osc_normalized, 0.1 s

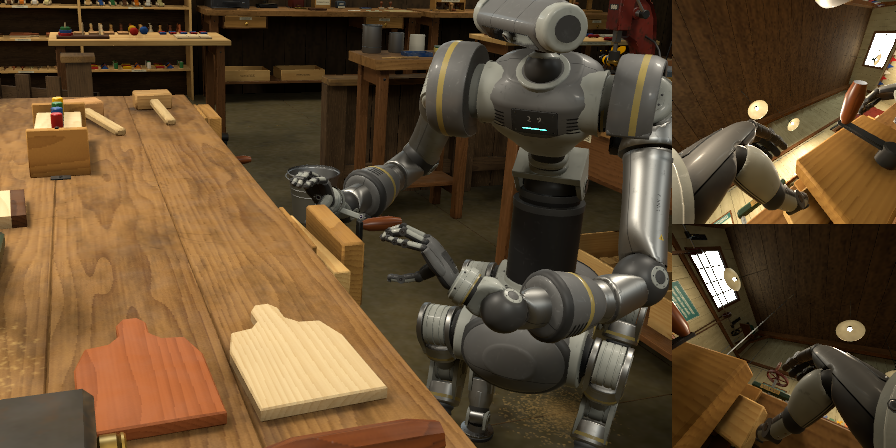R 498 -387 843, 98 1 -19, 19 -1 98, 70, tips 12 -2 105, 18 81 106, 3 81 106, -11 81 102, -23 80 90. L 678 -128 841, 16 -96 -22, 13 24 -96, 57, tips 13 -5 105, 18 -75 106, 3 -74 106, -10 -75 102, -23 -76 91. Camera 1792 314 1302, -85 -42 -32, -45 89 3

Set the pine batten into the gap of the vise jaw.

[0.021, 0.007, -0.065, -0.050, -0.054, -0.024, -0.71, 0.000, 0.000, 0.000, 0.000, -0.006, 0.000, 0.006, -0.008, 0.000, 0.000, -0.014, 0.000, -0.003, -0.007, 0.001, -0.065, -0.004, 0.024, 0.078, -0.031, -0.072, -0.30, 0.001, -0.054, 0.000, 0.000, 0.028, 0.000, 0.000, 0.014, 0.000, 0.000, 0.000, 0.000, 0.000, 0.000, 0.000]
